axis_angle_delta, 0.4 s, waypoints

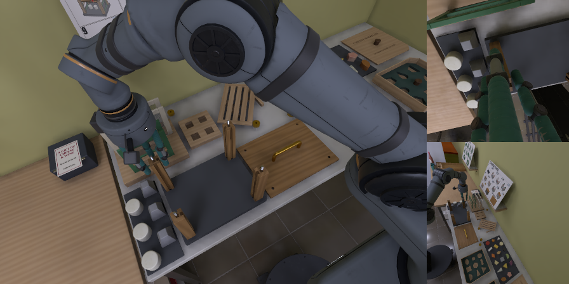R 541 316 166, -2 -1 -100, 50 -86 0, 42. Base. Camera 192 273 670, 53 -19 -82, -46 -89 -9

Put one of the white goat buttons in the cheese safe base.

position: -0.3 1.5 6.4; rotation: 0.13 -0.06 0.99 1.5
base: 0.0 0.0 0.0
